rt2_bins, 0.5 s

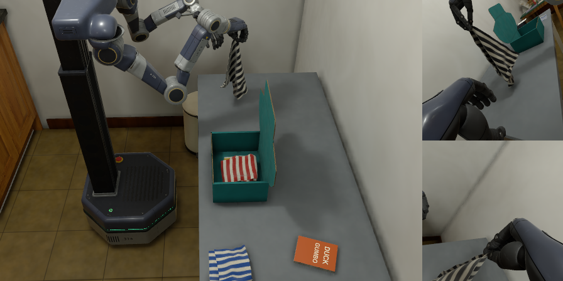R 562 3 1127, 24 24 -94, 67 66 34, 0, tips 12 47 124, 23 49 125, 3 52 127, -12 49 120, -27 49 110. L 466 234 958, 20 -29 -94, -54 77 -35, 47, tips 15 -16 124, 21 -78 125, 4 -78 125, -13 -79 122, -28 -81 109. Base. Camera 399 -1558 2044, 3 72 -69, 100 -4 0

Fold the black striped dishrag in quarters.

0 128 128 128 128 128 128 255 128 128 128 128 128 128 128 128 128 128 128 128 128 128 128 112 83 123 90 102 167 111 128 130 128 128 126 128 128 127 128 128 126 128 128 127 128 128 128 128
